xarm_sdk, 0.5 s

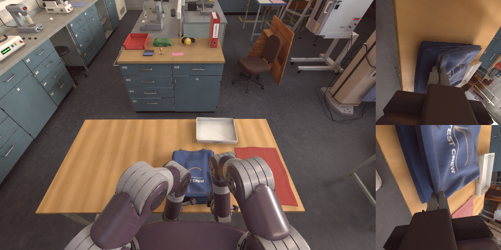R 368 -133 889, 63 6 -77, 77 0 63, 7. L 368 46 890, 63 -10 -77, 77 6 63, 7. Base. Head 0 48. Camera 22 -1 1852, 67 0 -74, 0 -100 0
right.set_servo_cartesian([368.1, -133.3, 888.9, 140.6, -2.4, 92.1])
right.set_gripper_position(68)
left.set_servo_cartesian([368.0, 46.3, 889.8, 140.6, 6.8, 88.9])
left.set_gripper_position(64)
base.move(0.0, 0.0, 0.0)
head.move(0.0, 48.0)

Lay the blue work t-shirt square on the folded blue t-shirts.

right.set_servo_cartesian([359.2, -133.8, 874.0, 140.2, -1.9, 92.1])
right.set_gripper_position(44)
left.set_servo_cartesian([359.2, 46.1, 874.9, 139.9, 5.3, 89.3])
left.set_gripper_position(45)
base.move(0.0, -0.1, 0.0)
